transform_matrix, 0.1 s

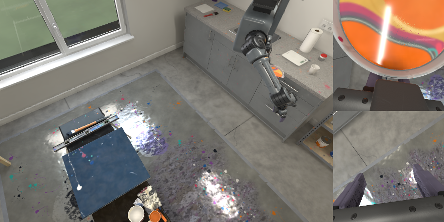R 421 -142 223, 18 15 -97, 65 -76 0, 94. L 187 228 315, 32 -17 -93, -44 -90 1, 24. Base. Camera 89 -1391 1535, -30 52 -80, 87 49 -1
right matrix: 0.739 0.648 0.182 0.421 0.629 -0.762 0.155 -0.142 0.239 0.000 -0.971 0.223; gripper: 0.094
left matrix: 0.839 -0.441 0.318 0.187 -0.408 -0.897 -0.169 0.228 0.360 0.012 -0.933 0.315; gripper: 0.024
base: 0.000 0.000 0.000

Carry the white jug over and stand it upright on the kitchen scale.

right matrix: 0.739 0.648 0.182 0.422 0.629 -0.762 0.154 -0.142 0.239 0.001 -0.971 0.224
left matrix: 0.861 -0.359 0.360 0.202 -0.325 -0.933 -0.154 0.265 0.392 0.015 -0.920 0.321; gripper: 0.001
